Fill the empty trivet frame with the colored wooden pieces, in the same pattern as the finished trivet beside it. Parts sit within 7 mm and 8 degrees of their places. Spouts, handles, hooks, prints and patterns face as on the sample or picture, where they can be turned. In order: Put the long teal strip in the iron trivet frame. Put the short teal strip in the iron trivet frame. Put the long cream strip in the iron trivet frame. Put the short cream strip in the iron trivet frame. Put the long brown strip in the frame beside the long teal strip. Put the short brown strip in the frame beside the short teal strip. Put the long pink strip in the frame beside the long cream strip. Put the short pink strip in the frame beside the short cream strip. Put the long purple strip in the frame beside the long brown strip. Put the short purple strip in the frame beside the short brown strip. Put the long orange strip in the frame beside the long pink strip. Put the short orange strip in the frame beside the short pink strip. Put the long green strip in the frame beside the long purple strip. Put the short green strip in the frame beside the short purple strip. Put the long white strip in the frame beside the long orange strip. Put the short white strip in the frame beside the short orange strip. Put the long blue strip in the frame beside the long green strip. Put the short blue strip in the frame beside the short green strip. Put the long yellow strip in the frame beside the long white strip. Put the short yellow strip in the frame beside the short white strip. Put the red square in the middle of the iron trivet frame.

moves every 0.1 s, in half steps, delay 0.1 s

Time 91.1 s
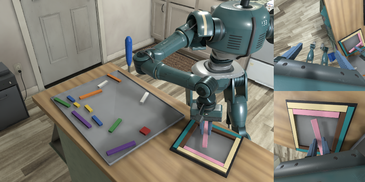C536 R571679413515599495407516534016e510632469 L661615419500600500401500484110e708571477

R570508453501532493500
R561512459503528494500
R545512471501522496500
R529508481500514497500
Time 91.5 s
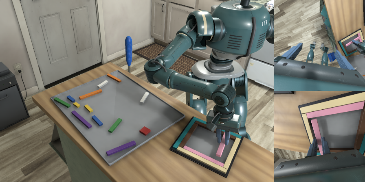C536 R584681404518598494417518553016e521635460 L661615419500600500401500484110e708571477

R514504491
hold
R500500500
R500500500501500499500
hold
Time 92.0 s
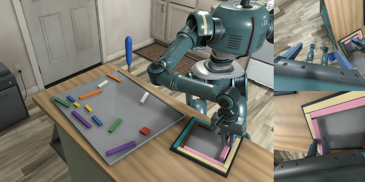C536 R586682403518598493419519555016e522636459 L661615420500600500401500484110e708572477

hold
hold
R500514500
R503526500
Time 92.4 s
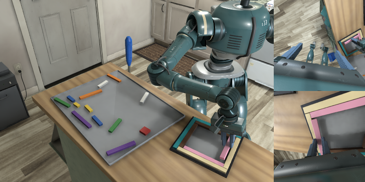C536 R586682403519598494419519555016e522636459 L661615420499600500401500484110e708572477

R500520497
R498508493499500501500
R498510496496502504500
R501516499492502506500
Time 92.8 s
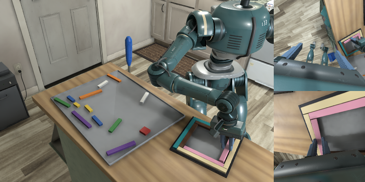C536 R586686402518598493419519555016e523637459 L661615420500600500401500484110e708572477

R504514501493500504500
R506506500
hold
R501500499500500500510
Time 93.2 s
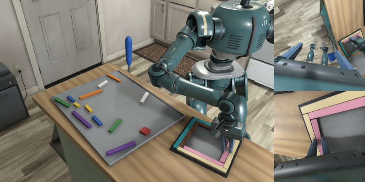C536 R587688402515598490418519555016e523638459 L661615420500600500401500484110e708572477

R501500499500500500508
hold
hold
hold
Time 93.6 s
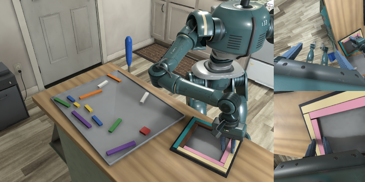C536 R587688402515598490418519555024e523638459 L661615420499600500401500484110e708572477

hold
R500488500
R496476502500500500506
R478468506499494501500
R454468514499488501500
R427472521499480501500
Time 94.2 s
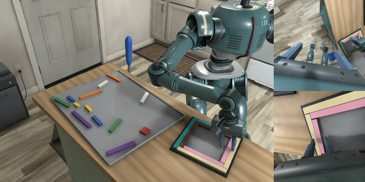C536 R584683403515598489417518552030e519635461 L661615419499600500401500484110e708572477

R407478528499476501500
R399488531497474503500
R397496529499472504500
R399500528499472504500
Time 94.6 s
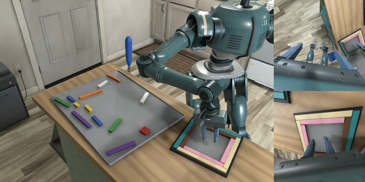C536 R564679409515598490408518536030e506630473 L661615420499600500401500484110e708572477

R399500528499474504500
R399500531499474504500
R399500531499472504500
R397500529499472504500
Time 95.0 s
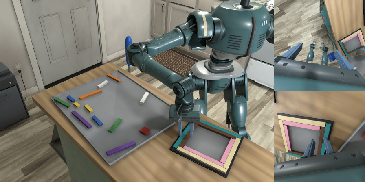C536 R543679415514599492403516517030e497624487 L661615420499600500401500484110e708572477

R397500529499474504500
R397500529499474504500
R397502529500472506500
R399502528500472506500
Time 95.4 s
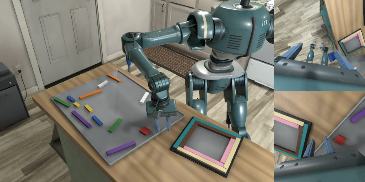C536 R520679422513599494401513497030e492617498 L661615420499600500401500484110e708572477

R397500529500474506500
R397500529500474506500
R399500528500472506500
R399500528500472506500
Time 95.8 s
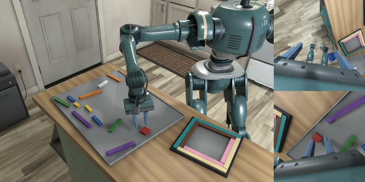C536 R501679428510599496402509480030e491613504 L661615420499600500401500484110e708572477

R397500529500474506500
R397500529500474506500
R397500529500472506500
R396500528500472506500
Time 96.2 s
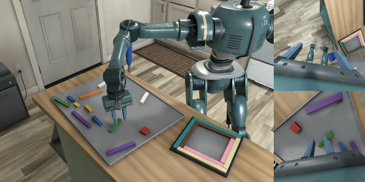C536 R477679435507600498409506459030e490610508 L661615420499600500401500484110e708572477

R396502528500472506500
R397502529500474506500
R399506528502474507500
R404512525502474507500
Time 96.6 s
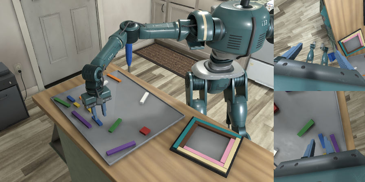C536 R454679441504600499418503442030e491613505 L661615420499600500401500484110e708572477

R416520522500478506500
R438518516500484506500
R461514509502490504500
R480506503500494503500
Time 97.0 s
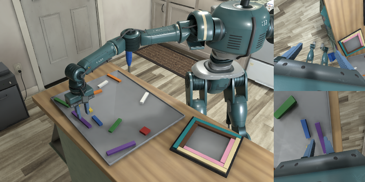C536 R439683446501600500427501431030e493619497 L661615420499600500401500484110e708572477

hold
hold
hold
hold
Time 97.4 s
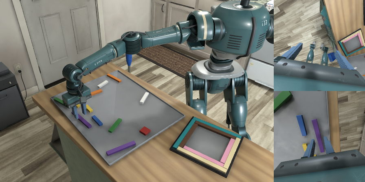C536 R437683446500600500429500430030e493619496 L661615420499600500401500484110e708572477

hold
hold
R500512503
R502524504
R502528504501500499500
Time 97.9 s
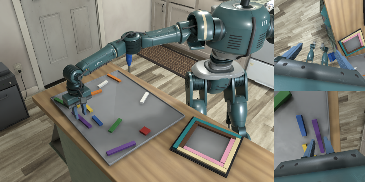C536 R438686447500600500429500430030e493620497 L661615420499600500401500484110e708572477

R501522501
R500512500
hold
R500500500
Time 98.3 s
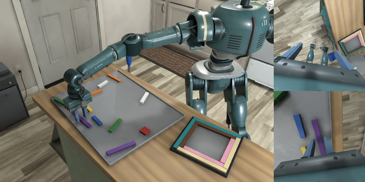C536 R437689447500600501428501430030e494621495 L661615420499600500401500484110e708572477

R501500499500500500480
hold
hold
hold
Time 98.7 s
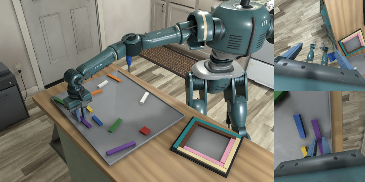C536 R438689447500600501428501430016e494621495 L661615420499600500401500484110e708572477

hold
hold
R500484500500500500494
R504470498
R525462497
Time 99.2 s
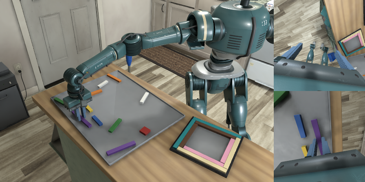C536 R438686447500600501428501430016e493620496 L661615419500600500401500484110e708572477

R554466493501498499500
R583472491503496497500
R606480488504496496500
R616488486504494496500
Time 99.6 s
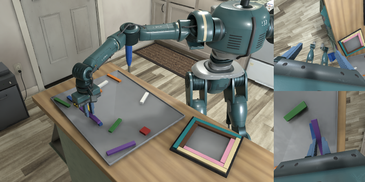C536 R454680444501600502430502429016e490610507 L661615420500600500401500484110e708572477

R617496485504494496500
R614500485504496496500
R614500485504496496500
R616500483504494496500
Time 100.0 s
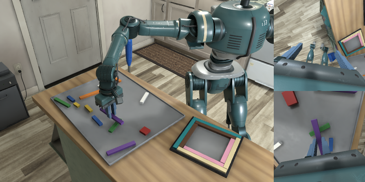C536 R478679441503600505433506426016e490607510 L661615420500600500401500484110e708572477

R616500483504494496500
R613500483504496496500
R611500485504496496500
R613500483504496496500
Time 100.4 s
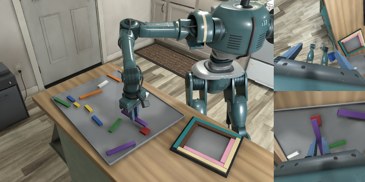C536 R503679437505599509436510424016e491610506 L661615420500600500401500484110e708572477

R613500483504496496500
R613500483504494496500
R613500483504494496500
R613500483504496496500e524544437
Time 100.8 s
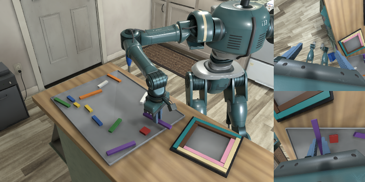C536 R527679433508599512439514422016e493620496 L661615420500600500401500484110e708571477

R614500485504496496500
R613498483504494496500
R611500485504496496500
R611500485504496496500
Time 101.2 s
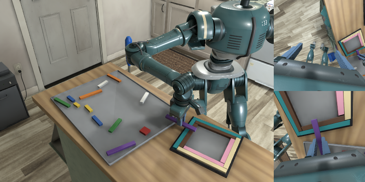C536 R551679430510598515442518421016e501629482 L661615420500600500401500484110e708572477

R611502485503496497500
R603510485501496496500
R592520488501496496500
R568520490503496497500
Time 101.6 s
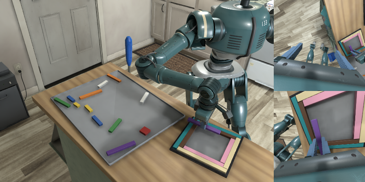C536 R573681427512598518445521419016e513637468 L661615419500600500401500484110e708572477

R542512493
R520506497
hold
hold
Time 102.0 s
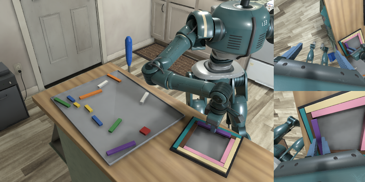C536 R579683426512598519446522419016e517639465 L661615420500600500401500484110e708572477

hold
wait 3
R501508499
R501516496
R500522497
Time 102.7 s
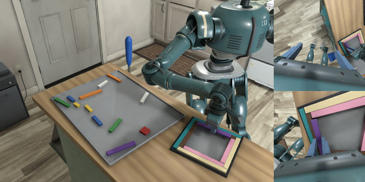C536 R579684425512597519446522419016e517640465 L661615420499600500401500484110e708572477

R500522500
R503516503
R506508506
hold
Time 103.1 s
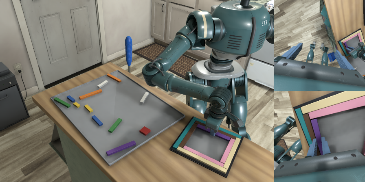C536 R580688426512598519446522419016e517641466 L661615419499600500401500484110e708572477

R500502503500500500510
R501500501501500499508
R501500501
R500500500500500500500
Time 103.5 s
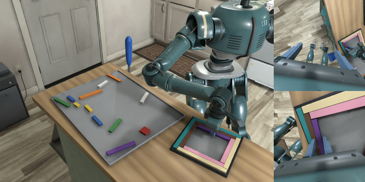C536 R580688426512597519446522419024e517641466 L661615419499600500401500484110e708572477

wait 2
R500488500
R497476500500502500506
R487468496500508500500
R472468492501518501500
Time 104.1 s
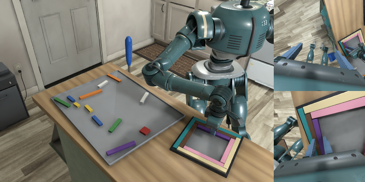C536 R579685426512597519445522420030e516640466 L661615419499600500401500484110e708572477

R457472490503528503500
R446476487503534503500
R440486487503536503500
R440496487503538503500
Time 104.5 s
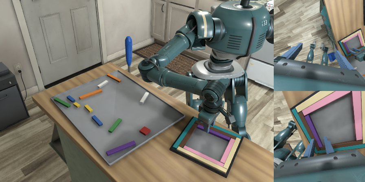C536 R570679424515597517429523433030e511636470 L661615419499600500401500484110e708572477

R443500487503538503500
R442500486503538503500
R440500487504538504500
R440500487503538506500
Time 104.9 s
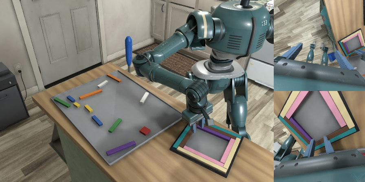C536 R557679421517597515413522457030e505633476 L661615420499600500401500484110e708572477

R442500486502536504500
R440500484502536504500
R439500486503538506500
R442502486503538506500
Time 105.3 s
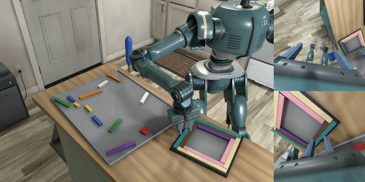C536 R544679418518598512404520483030e502630480 L661615420499600500401500484110e708572477

R442502486500538506500
R440500484500536506500
R439498486502536507500
R439500486502536507500
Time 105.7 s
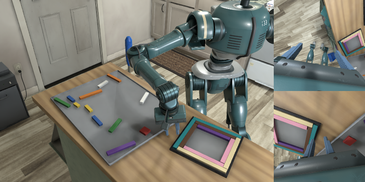C536 R531679415517598509402516510030e500629483 L661615420499600500401500484110e708572477

R439500486502538507500
R439500486502538507500
R439500486499536507500
R439500486499536507500
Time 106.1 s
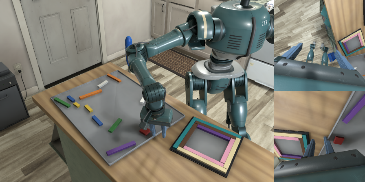C536 R518679412514599506408511537030e499627484 L661615420499600500401500484110e708572477

R439500486500538508500
R439500486500538508500
R439502486500536508500
R439502486500536508500
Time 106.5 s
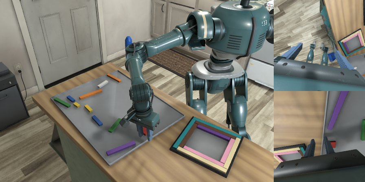C536 R505679410509600502421506561030e499627484 L661615419499600500401500484110e708572477

R439508486500536508500
R439514486500536508500
R443516487500534508500
R450516488497530509500
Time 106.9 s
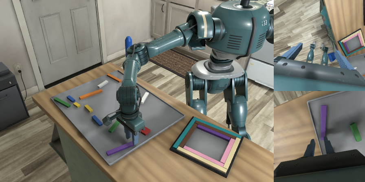C536 R492681407504600501440502580030e501628480 L661615420499600500401500484110e708572477

R463512492499522507500
R476508496500514506500
R489504497500506503500
hold
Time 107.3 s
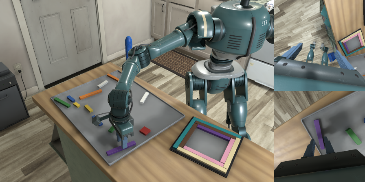C536 R485683406500600501453499588030e502628479 L661615420499600500401500484110e708572477

hold
hold
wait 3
R501512501
R500524503
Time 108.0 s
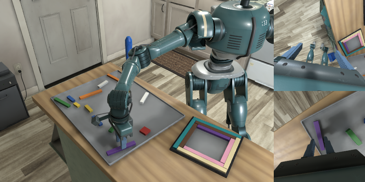C536 R485684405500600500452500588030e502628479 L661615420499600500401500484110e708572477

R499526501
R499522501
R500512500
hold
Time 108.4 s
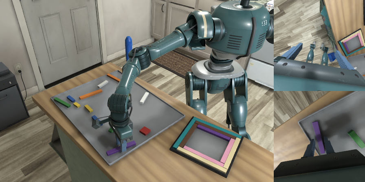C536 R484688406500600500452500588030e502630479 L661615419499600500401500484110e708572477

hold
R500500500501500499480
hold
hold
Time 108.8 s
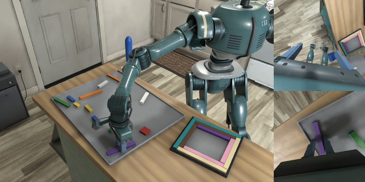C536 R484689406500600501452499588020e503630478 L661615419499600500401500484110e708572477

hold
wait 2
R500500500499500501494
hold
hold
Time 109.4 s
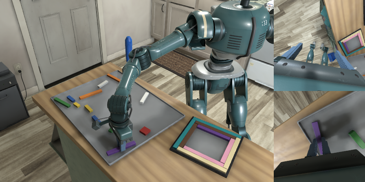C536 R484689406500600500452500588016e502630479 L661615420499600500401500484110e708572477

hold
hold
R500486500
R504470501
R523462505501496501500
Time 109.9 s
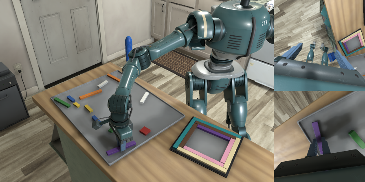C536 R485687406500600500452499588016e502629479 L661615419500600500401500484110e708572477

R548466510503490503500
R577472515504486504500
R594478521504482504500
R601488522506480506500
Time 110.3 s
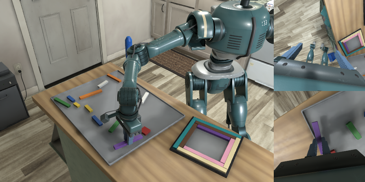C536 R494681408497600502447497585016e500627482 L661615419500600500401500484110e708572477

R604498522506480506500
R605502520507480504500
R602500520507482504500
R602500520507482504500
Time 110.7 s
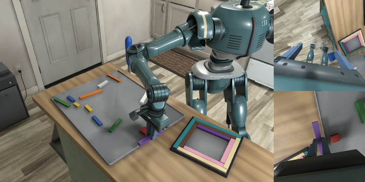C536 R519679412492600505434491575016e501629481 L661615419500600500401500484110e708572477

R604500522507480504500
R604500522507480504500e526514467
R599502520507480504500e532514461
R592510519507482504500e536516460
